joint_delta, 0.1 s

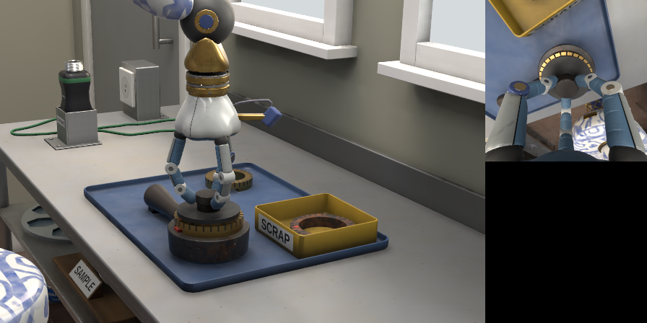R joints -54 35 -69 111 38 60 119, 472 8 92, 0 0 -100, -88 -48 0, 31, tips 0 -23 146, 21 12 146, -20 11 146. Torso joints 470. Camera -74 -945 481, 51 81 -30, 85 -53 1

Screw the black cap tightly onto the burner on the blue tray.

R497504495500505502526501t500499500i501501500m499501500
